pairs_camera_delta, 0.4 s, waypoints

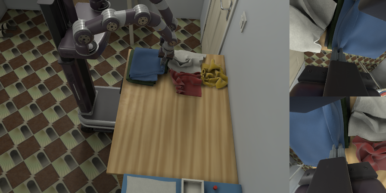R 120 -222 1687, -18 55 82, 98 18 9, 6. L 137 -336 1766, -17 54 82, -99 -9 -14, 5. Base. Camera 2140, -1 -57 -83

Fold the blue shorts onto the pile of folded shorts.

R: position x=-3 y=-13 z=-17 rotation rx=+0.0 ry=+0.5 rz=-0.4 grip=-1 | L: position x=-2 y=-11 z=-17 rotation rx=+0.0 ry=+0.6 rz=-0.4 grip=-1
